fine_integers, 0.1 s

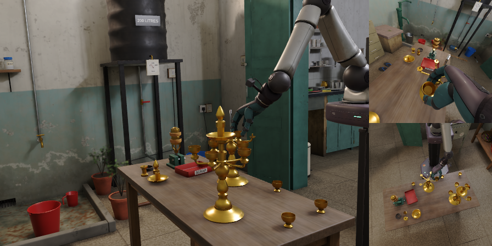R 575 -75 228, 40 4 -92, 12 -99 1, 34, tips 14 23 124, 23 72 125, 6 72 125, -10 43 56, -22 42 51. Base. Camera 1190 1016 462, -34 -93 -15, -94 35 -5
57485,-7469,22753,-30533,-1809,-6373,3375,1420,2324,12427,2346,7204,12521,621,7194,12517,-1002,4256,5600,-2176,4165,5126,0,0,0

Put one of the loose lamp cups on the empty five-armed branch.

57491,-7475,22778,-30532,-1807,-6377,3345,1475,2220,12428,2350,7259,12525,621,7249,12517,-1047,4209,5638,-2109,4077,5210,0,0,0
